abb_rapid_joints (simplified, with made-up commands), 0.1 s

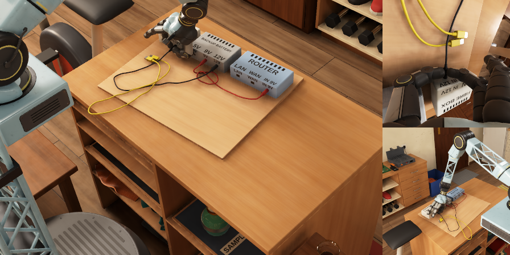R joints -1 61 0 98 -127 -37 36, 704 143 36, -6 47 -88, -11 87 47, 3, tips 0 -15 159, 30 95 176, 0 11 161, -30 94 176. Torso joints 635. Camera -302 -1198 1380, 42 54 -72, 73 -68 -8
MoveAbsJ [-0.6,61.4,0.0,98.0,-127.3,-36.6,36.3], v10, fine, tool0;
g_MoveTo 3.1;
Set_thumb [0.0,-15.3,158.6];
Set_index [30.3,94.7,176.1];
Set_middle [0.0,11.1,161.3];
Set_ring [-30.3,94.3,176.2];
Set_torso [634.5];

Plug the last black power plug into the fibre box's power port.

MoveAbsJ [-0.8,61.6,-0.2,97.4,-127.5,-36.9,36.6], v50, fine, tool0;
g_MoveTo 0.0;
Set_thumb [0.0,5.5,144.4];
Set_index [30.3,95.4,176.1];
Set_middle [0.0,-21.9,135.3];
Set_ring [-30.3,94.9,176.2];
